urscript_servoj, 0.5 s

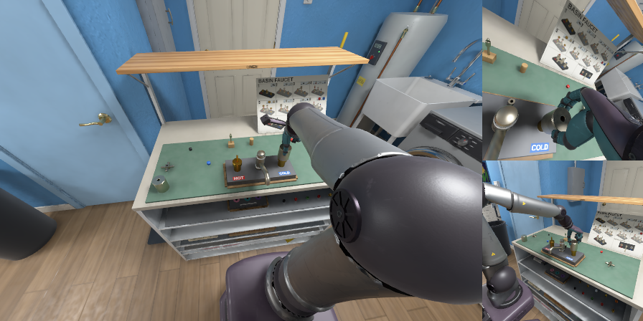R joints 73 -1 60 109 -9 36 15, 490 -102 142, -1 -1 -100, 92 -39 -1, 41, tips 15 18 124, 24 74 125, 7 74 125, -10 43 56, -22 42 51. Torso joints 553. Base. Head -7 46. Camera 21 143 580, 69 -9 -72, -13 -99 0
servoj([1.2717, -0.0243, 1.0394, 1.8958, -0.1522, 0.6362, 0.2621])
rq_move(145)
set_thumb([0.015, 0.018, 0.124])
set_index([0.024, 0.074, 0.125])
set_middle([0.007, 0.074, 0.125])
set_ring([-0.010, 0.043, 0.056])
set_little([-0.022, 0.042, 0.051])
set_torso([0.553])
set_base([0.000, 0.000, 0.0000])
set_head([-0.1301, 0.8001])

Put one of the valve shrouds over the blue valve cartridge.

servoj([1.2632, 0.0039, 1.0484, 1.9243, -0.2144, 0.5981, 0.3170])
rq_move(185)
set_thumb([0.016, 0.040, 0.119])
set_index([0.022, 0.063, 0.123])
set_middle([0.007, 0.063, 0.122])
